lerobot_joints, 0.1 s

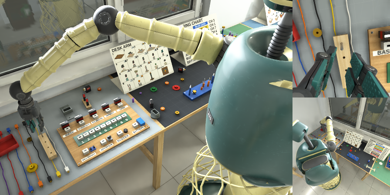R joints 106 17 28 61 -40 -55 -77, 959 -252 126, 0 0 -100, -100 -8 0, 28. Torso joints 703. Base. Camera 491 585 1017, -7 -75 -66, -100 9 0
{"j1.pos": 106.3, "j2.pos": 16.6, "j3.pos": 27.9, "j4.pos": 60.6, "j5.pos": -39.5, "j6.pos": -55.1, "j7.pos": -77.0, "grip.pos": 25, "t1.pos": 703.3, "forward.pos": 0.0, "left.pos": 0.0, "turn_left.pos": 0.0}

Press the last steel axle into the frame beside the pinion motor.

{"j1.pos": 105.4, "j2.pos": 16.5, "j3.pos": 27.8, "j4.pos": 60.0, "j5.pos": -39.5, "j6.pos": -54.3, "j7.pos": -76.8, "grip.pos": 25, "t1.pos": 703.5, "forward.pos": 0.1, "left.pos": 0.0, "turn_left.pos": 0.0}
